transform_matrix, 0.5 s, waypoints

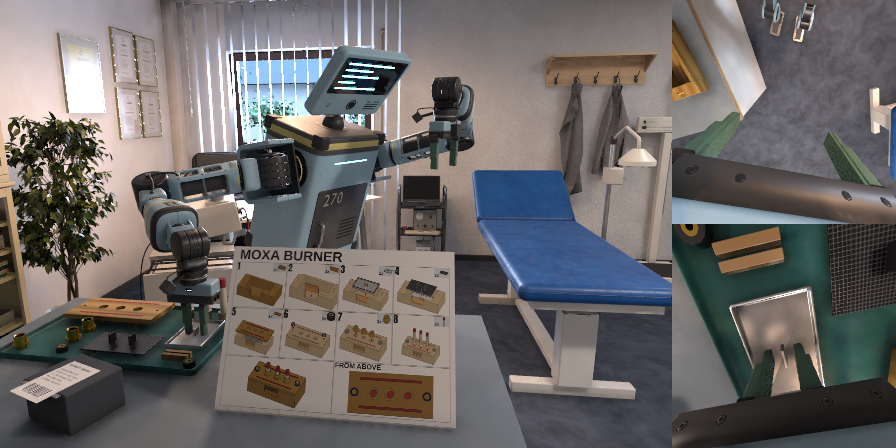R 135 -620 23, -1 0 -100, -88 -48 1, 27. L 428 60 373, 0 0 -100, 0 100 0, 110. Base. Camera 1073 -1267 512, -61 77 -21, 79 62 -1
right matrix: 0.479 -0.878 -0.011 0.135 -0.878 -0.479 0.001 -0.620 -0.006 0.010 -1.000 0.023; gripper: 0.027
left matrix: -1.000 0.000 -0.001 0.428 0.000 1.000 -0.001 0.060 0.001 -0.001 -1.000 0.373; gripper: 0.110
base: 0.000 0.000 0.000

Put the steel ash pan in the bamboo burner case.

right matrix: 0.479 -0.878 -0.010 0.134 -0.878 -0.479 0.000 -0.619 -0.005 0.009 -1.000 0.023; gripper: 0.000
